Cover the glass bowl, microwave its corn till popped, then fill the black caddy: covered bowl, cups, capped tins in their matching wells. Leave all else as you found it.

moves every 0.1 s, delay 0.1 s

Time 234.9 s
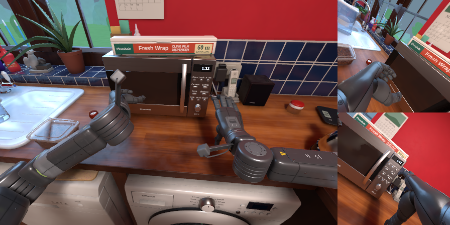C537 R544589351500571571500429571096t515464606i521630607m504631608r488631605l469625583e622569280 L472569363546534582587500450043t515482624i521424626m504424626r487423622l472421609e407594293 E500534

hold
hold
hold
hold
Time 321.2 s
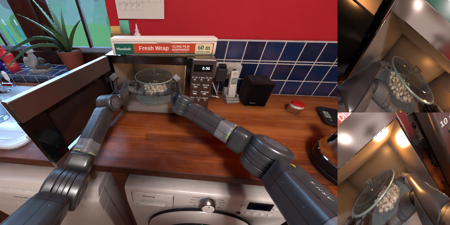C537 R495589418424524561563500578096t515474615i521620615m504621616r488621613l472617593e563582308 L469589419581524553555500417096t515526615i521380615m504380616r487379613l472384593e432600299 E500534

R500498519500499500500 L503498519500501501500
R499497513500498500500 L504497513500502501500
R497497506500496500500 L504497507500504500500
R496496502500495500500 L506496502500505500500
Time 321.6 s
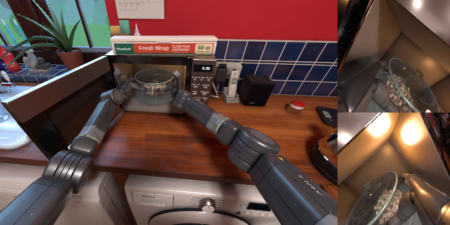C537 R495589426423524559561500579096t515474615i521620615m504621616r488621613l472617593e555577309 L470589427582524552553500415096t515526615i521380615m504380616r487379613l472384593e436591304 E500534

R497496500i501499501
Ri502497502 Li501502501
R498498497501499500500
Ri502495503 Li502504502
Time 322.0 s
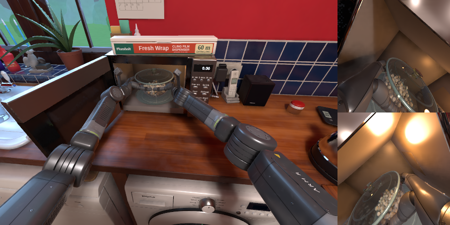C537 R494589426421524556558500581096t515474615i520623614m504621616r488621613l472617593e554576310 L471589427584524549550500414096t515526615i520378614m504380616r487379613l472384593e436589305 E500534

hold
Rt500502502i502496502m500497502r500497502l500497503 Lt500498502i501503502m500502502r500503502l500503503
Rt500505503i501498501m500495503r500495504l500495505 Lt500495503i501502501m500504503r500505504l500505505
Rm500495504r500495504 Li501501501m500505504r500505504
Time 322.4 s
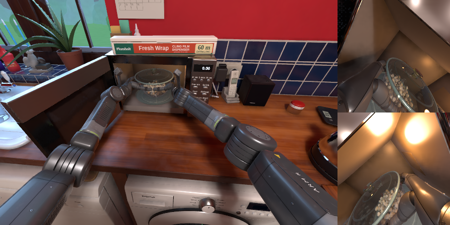C537 R494589426421524556558500581096t515474615i520622614m504620617r488619614l472615594e554576309 L471589427584524549550500414096t515525616i520378614m504381617r487381614l472385594e436589305 E500534

Rm500499500r500496503 Lm500503502r500504503
Rm500500499l500499501 Lm500500499
Lt500499501m500500499
R498498497500499500500t500502501 Lt500498501
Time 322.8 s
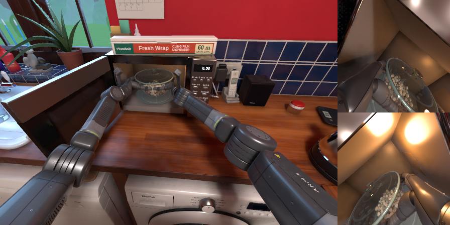C537 R494589426421524556558500581096t515479617i519623613m504620617r488614618l472612597e554576309 L471589427584524549550500414096t515521618i520377614m504381618r487386618l472389597e436590305 E500534

Rt500506503i501495503m500497501r500500499 Lt500496501i501506503m500504502r500501500l500501501
Rt500504502
hold
Ri502495503 Li501506503
